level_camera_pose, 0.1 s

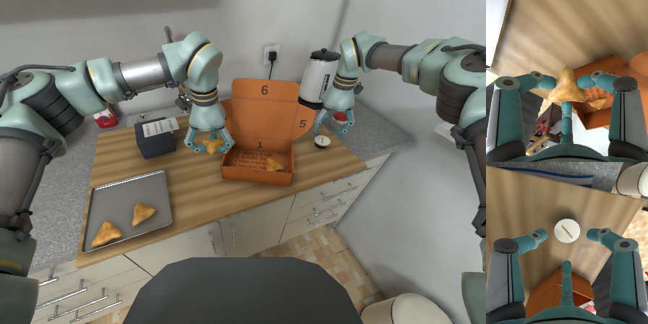R 286 414 542, 0 100 0, 2 0 -100, 70, tips 0 -43 147, 37 21 147, -37 21 147. L -88 386 414, 0 100 0, 3 0 100, 36, tips 0 26 132, 22 -13 132, -23 -14 132. Base. Head 0 47. Camera 526, 0 73 68, 100 0 0
R572603386500600500502500400070t500500500i500500500m500500500 L478596354500600500503500600036t500500500i500500500m500500500 B500500500 E500500

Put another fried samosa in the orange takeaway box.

R571603386500600500502500400070 L488596357500600500470500595021t500497499i495503498m505503498 E499500
